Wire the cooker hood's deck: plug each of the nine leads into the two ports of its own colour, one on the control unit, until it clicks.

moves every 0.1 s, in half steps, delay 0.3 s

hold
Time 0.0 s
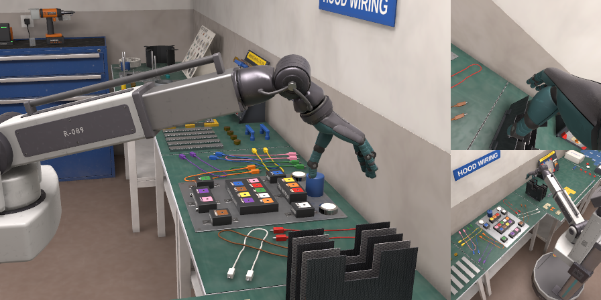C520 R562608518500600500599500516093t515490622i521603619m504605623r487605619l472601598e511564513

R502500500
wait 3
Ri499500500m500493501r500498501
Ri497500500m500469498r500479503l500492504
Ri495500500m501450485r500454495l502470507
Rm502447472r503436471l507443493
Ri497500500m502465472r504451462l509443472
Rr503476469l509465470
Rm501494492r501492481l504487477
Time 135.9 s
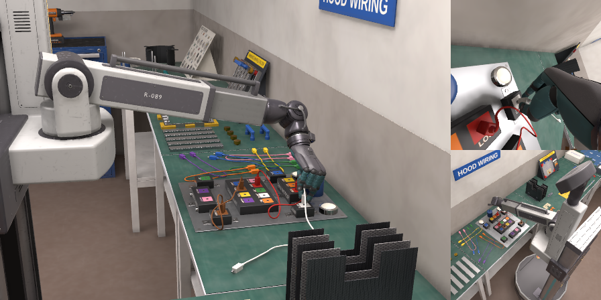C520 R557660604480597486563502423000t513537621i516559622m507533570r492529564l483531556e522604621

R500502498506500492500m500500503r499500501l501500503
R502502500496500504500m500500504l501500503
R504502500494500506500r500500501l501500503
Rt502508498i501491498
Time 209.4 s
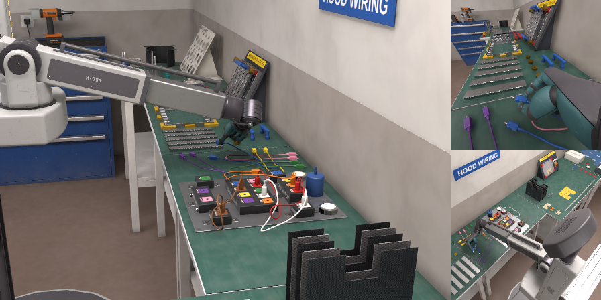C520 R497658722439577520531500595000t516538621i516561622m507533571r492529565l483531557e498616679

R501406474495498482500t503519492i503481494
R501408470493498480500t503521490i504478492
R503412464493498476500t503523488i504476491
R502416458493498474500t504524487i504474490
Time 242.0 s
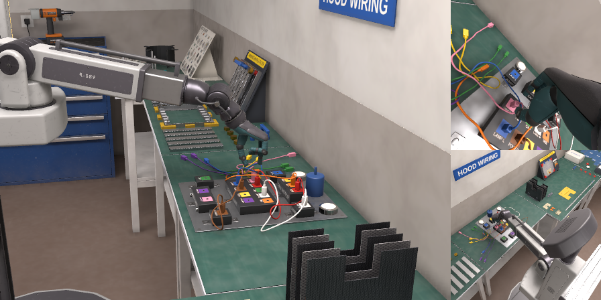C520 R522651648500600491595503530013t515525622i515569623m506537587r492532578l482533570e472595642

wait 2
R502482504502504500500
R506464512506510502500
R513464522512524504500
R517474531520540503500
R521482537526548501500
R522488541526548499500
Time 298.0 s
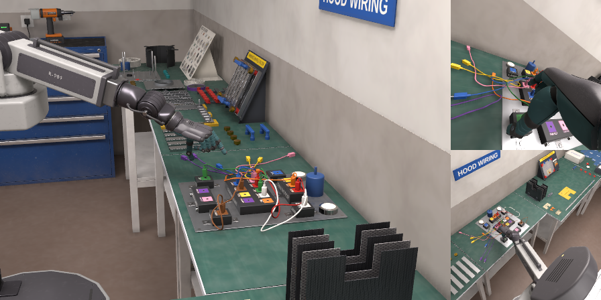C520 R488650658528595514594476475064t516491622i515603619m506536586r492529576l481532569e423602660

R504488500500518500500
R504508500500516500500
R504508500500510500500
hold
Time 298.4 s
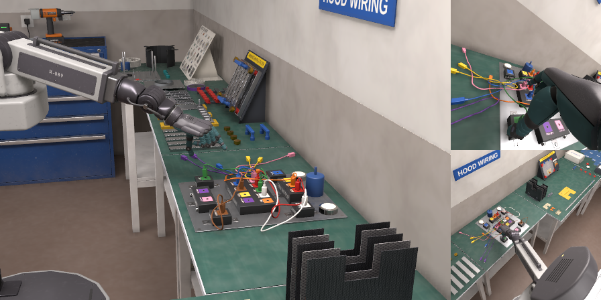C520 R488645658529595512592476468065t515490622i515603619m506536586r491531578l481532570e423598662

hold
hold
Rt510507502i501505498m500502504
Rt540529500i504515493m498516522r499506513l500501504
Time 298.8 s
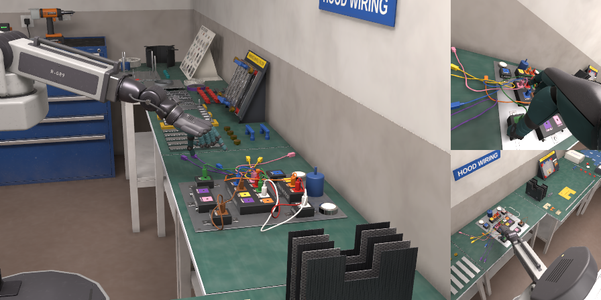C520 R488646658529595511590476462065t515490622i515603619m506536586r491531578l481532570e423599664

Rt558559486i508527483m497562536r495536537l494514522
Rt546581465i509531476m498599514r492584531l484547531
Rt503585454i507520482m500592487r493596504l477574513
Rm502553475l483567492
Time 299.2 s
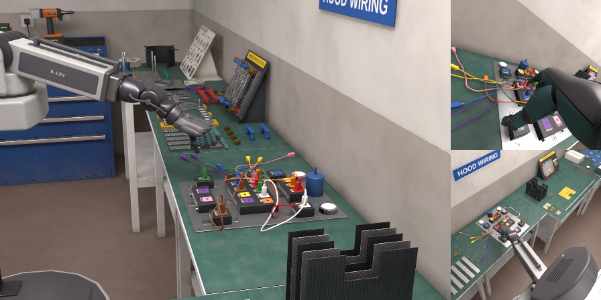C520 R488646658529595510590476462056t556517622i519619611m504556612r490540596l482535578e423599664

Rt483527484i502503497m501511492r500528483l493541481
Rt489507498i500490509m500496503r500508492l500512492
Rt497494508i498451524m500464520r501490507l501502499
Rt494482517i494407504m501416511r503442519l504477514
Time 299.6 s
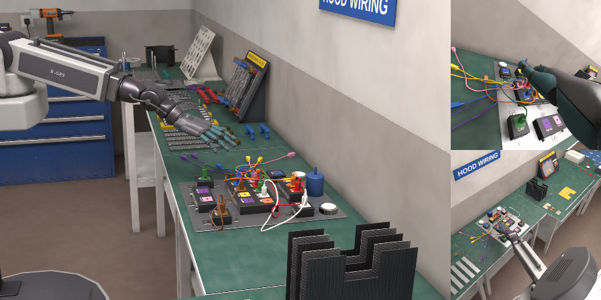C520 R488646657529595510590476463030t564598578i526639594m504646602r483633603l459609592e423599664

Rt485472521i494410473m501400478r507402493l513438510
Rt477474516m501424456r508409460l519421482
Rt482484509i497482471m500467462l516440467
Rt490494501r502486473l510474468
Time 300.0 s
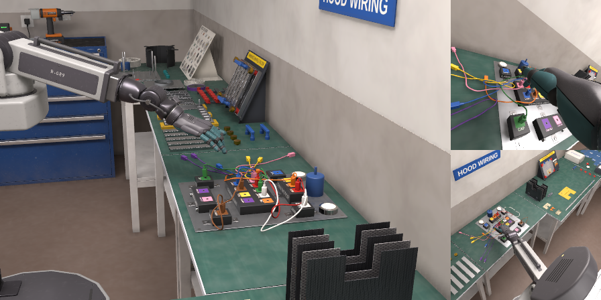C520 R488646658529595510590476463000t556589590i526566613m505583623r485599618l462602597e423599664

Rt498496500i500498493m500498491r500497491l505496488
R502502500t500496500i500499497m500499493r500500495l501499497
R502518498t500497501r500499497l501499497
R504540498m500500498r500500498l502500497
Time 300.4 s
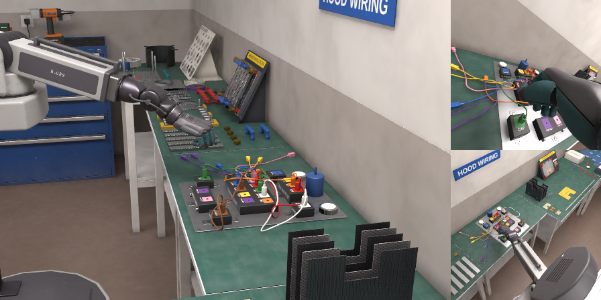C520 R488646657529595510590476463000t535569601i519532575m505529579r492526572l480529568e423599664

R504558498r500500498l502500498
R504568498r500500499l501500498
R502560498
R502546500
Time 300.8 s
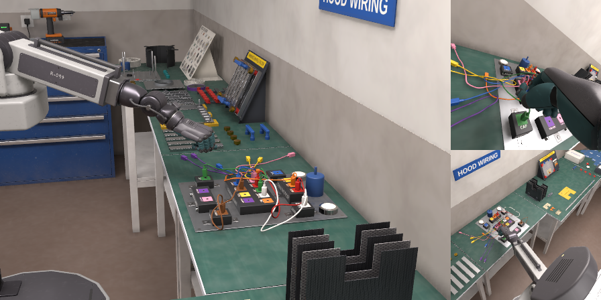C520 R488652657529595510590476463000t536565602i519532574m505529574r492526569l481528566e424602664

R500530500t498500499
R500522500
R500518498t498500500
R500520500
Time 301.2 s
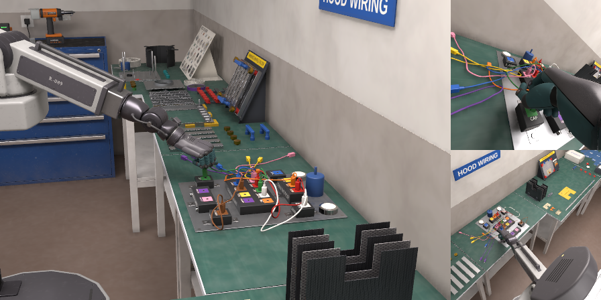C520 R489663657530595510590476463000t536565602i519532574m505529574r492526568l481528564e425613663

R502524500t499500501m500500503
R502526502r500500503
R504528502
R504528502m499501505
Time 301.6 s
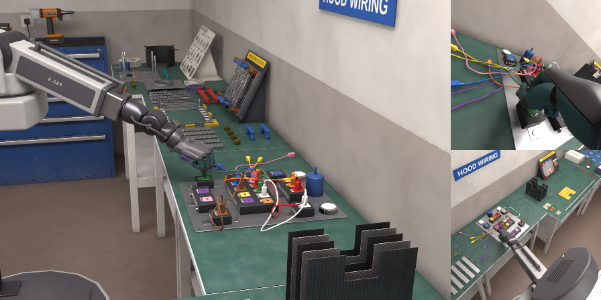C520 R488665657530595510590476463000t536565601i519532574m506529571r492526566l481528564e425614663

R504528502r500501505
Rr500501506
Rm498500509
Rm498501510r501501507
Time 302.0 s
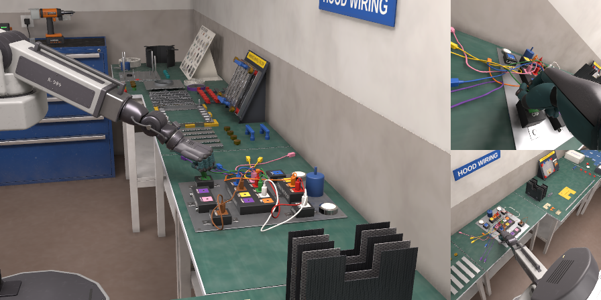C520 R488666656529595508590476463000t536565602i519532574m507529569r491526564l481528564e425615663

Rr501501508
Rm498501511r501501509
Rm498501512r500501509
R504528504m498502511r500501510
R506530506m498502512r501502510
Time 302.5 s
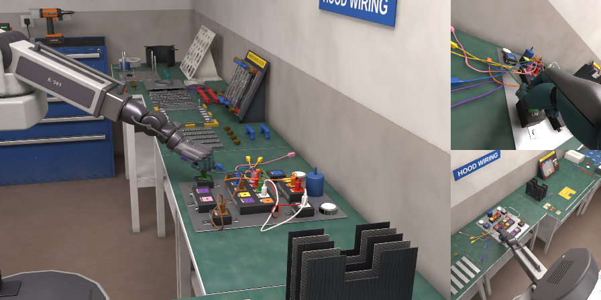C520 R488666656529595508590476463000t536565602i519532574m506529570r491526564l480528564e425615663

R506532504m498502512r501502511
R506532502m498502513
R506534502m498503513r501502512
R504534502m498503514
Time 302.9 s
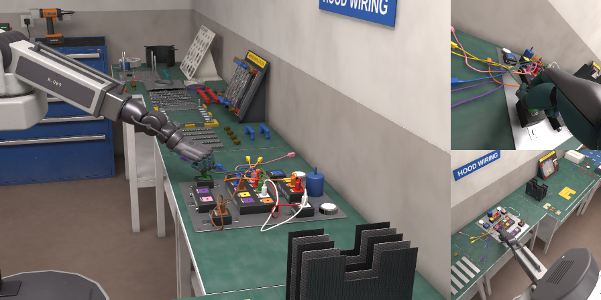C520 R488665656529595508590476463000t536565602i519532575m506529571r491526565l480528564e425615663

Rr501502512
R506534506m498503514r500502512
R508534508m498503515
hold
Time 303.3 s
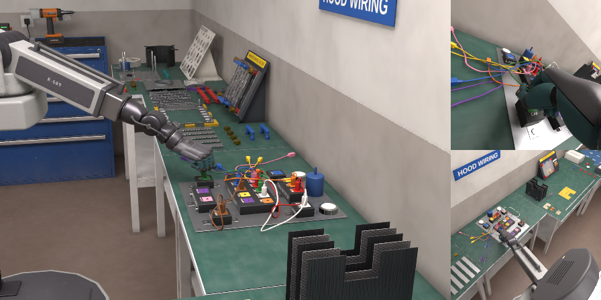C520 R487665656529595508589475463000t536565602i519532574m506529572r492526568l481528564e425615663

hold
R508520506m498504515r501502511
R508504506m498504516
R508486506
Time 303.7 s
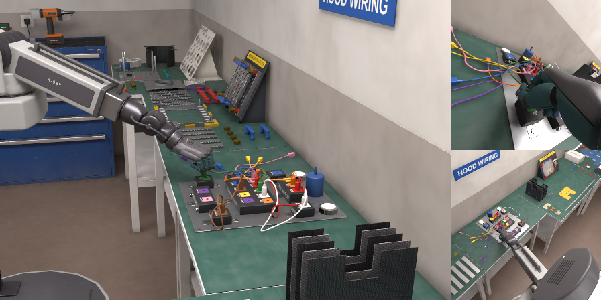C520 R487665656529595508589476463000t536565602i519532574m506529572r491526568l481528564e425615663

R506470506m499503509r500502507
R502454504m499504505r500500501
R500438502m500500498r500499497
R500440500m501496489r500498491
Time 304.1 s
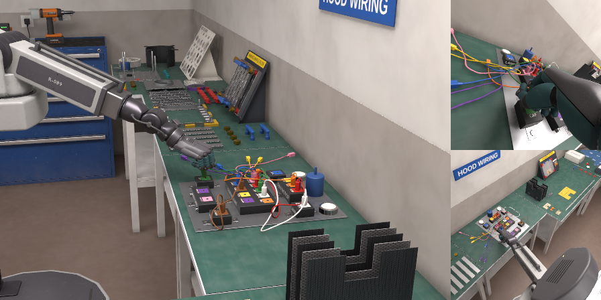C520 R488663656529595509590477462000t536565602i519532574m504531584r492527577l481528564e425613663

R500452500m502495487
R502472500m502497491r500499493
Rm501499495
R502500500
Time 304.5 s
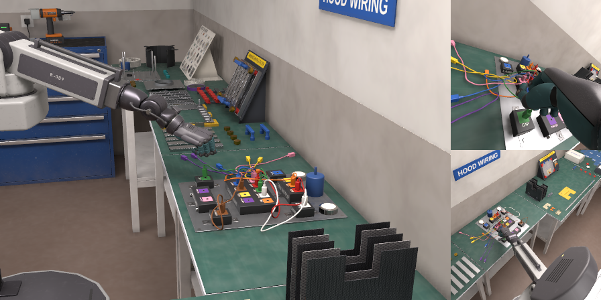C520 R488652657529595510590477463000t536565602i519532574m504532584r492527575l481528564e424604663

hold
Rt499500499
hold
Ri500500501
Rt499493505i501502513m500501501
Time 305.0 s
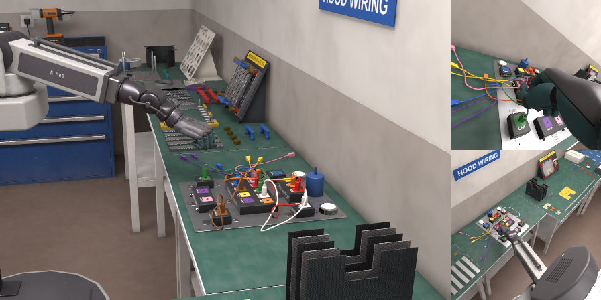C520 R488648657529595510590476463000t536565601i519532574m505529574r492526569l481528564e423600663

Rt497475516i502518537m500502504r499501501l501501501
Rt488448521i500549546m501502505r500501502l501501502
Rt484439515i497566531m501504508r499503506l501502504
Rt487448505i496552508m501504507r500502505
Rt489471499i496528496m500504506l500503505
Rm500503504r500501502
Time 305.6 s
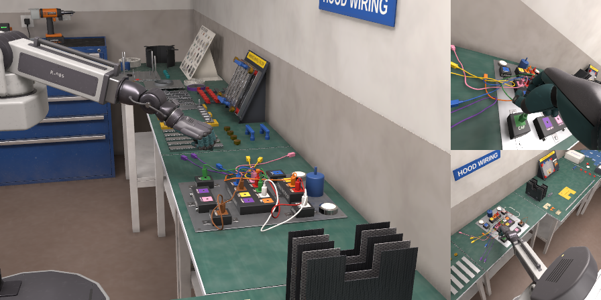C520 R488648657529595510590476463000t533541616i521549612m506530578r492527570l481529565e423601663

Rl501502503
R502498500r500501501l501501501
R502482500m500501501r500501501
R502468500
